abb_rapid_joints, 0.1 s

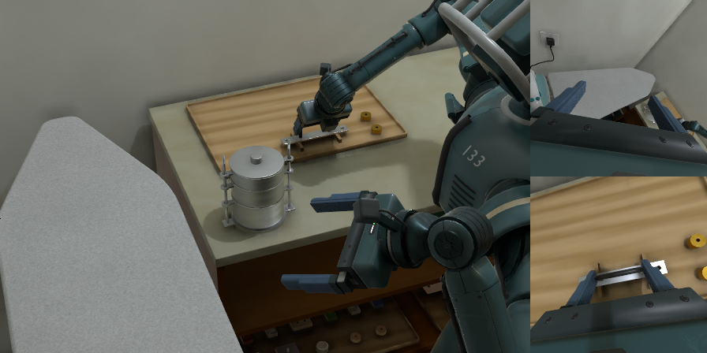R joints 100 87 -130 109 40 -68 -72, 378 -559 45, 24 -54 -81, -91 -41 0, 78. L joints 14 71 45 135 -85 82 39, 362 312 450, 84 -37 -40, -27 -92 28, 110. Torso joints 430. Base. Camera 333 1161 1199, 8 -79 -60, -100 -8 -2
T_ROB_R: MoveAbsJ [99.9,87.4,-129.8,109.5,39.9,-67.9,-72.2], vmax, fine, tool0;
T_ROB_R: g_MoveTo 77.7;
T_ROB_L: MoveAbsJ [14.5,71.5,44.6,135.4,-85.0,82.1,38.8], vmax, fine, tool0;
T_ROB_L: g_MoveTo 110.0;
Set_torso [430.2];
Set_base [0.0,0.0,0.0];

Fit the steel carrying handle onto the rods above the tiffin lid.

T_ROB_R: MoveAbsJ [101.7,89.4,-127.5,111.5,41.3,-70.9,-75.3], vmax, fine, tool0;
T_ROB_R: g_MoveTo 67.7;
T_ROB_L: MoveAbsJ [14.5,71.3,44.7,135.4,-85.0,82.3,38.7], vmax, fine, tool0;
